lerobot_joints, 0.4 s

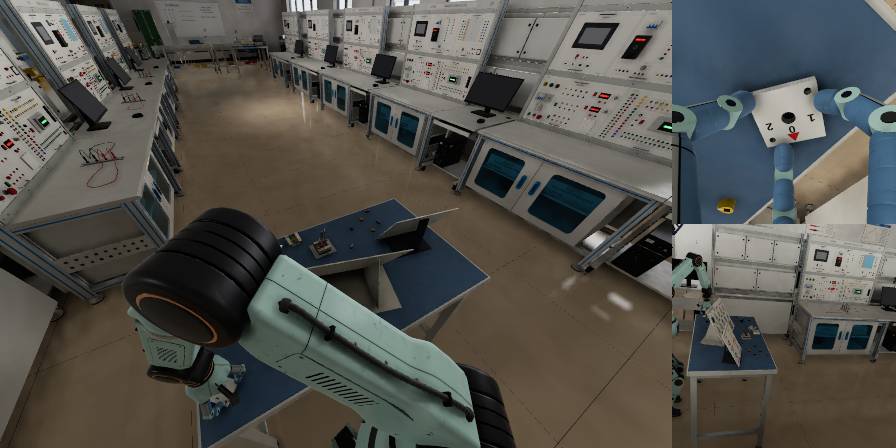R joints -43 42 108 -11 26 -35, 328 333 20, 0 0 -100, 4 100 0, 54, tips 0 -34 146, 31 17 146, -30 18 146. Torso joints 290. Base. Camera 40 164 748, 61 -41 -68, -56 -83 0
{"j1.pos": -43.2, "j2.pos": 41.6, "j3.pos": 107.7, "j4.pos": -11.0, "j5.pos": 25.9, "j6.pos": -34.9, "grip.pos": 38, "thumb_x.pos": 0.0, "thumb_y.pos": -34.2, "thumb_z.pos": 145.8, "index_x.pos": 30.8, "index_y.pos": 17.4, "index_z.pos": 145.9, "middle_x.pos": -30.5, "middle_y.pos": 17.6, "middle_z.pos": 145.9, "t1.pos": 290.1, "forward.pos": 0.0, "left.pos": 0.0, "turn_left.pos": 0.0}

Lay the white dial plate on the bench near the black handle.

{"j1.pos": -42.0, "j2.pos": 37.9, "j3.pos": 106.7, "j4.pos": -9.2, "j5.pos": 30.5, "j6.pos": -37.7, "grip.pos": 27, "thumb_x.pos": 0.0, "thumb_y.pos": -26.7, "thumb_z.pos": 143.9, "index_x.pos": 19.6, "index_y.pos": 11.0, "index_z.pos": 142.9, "middle_x.pos": -18.6, "middle_y.pos": 10.6, "middle_z.pos": 142.5, "t1.pos": 290.0, "forward.pos": 0.0, "left.pos": 0.0, "turn_left.pos": 0.0}
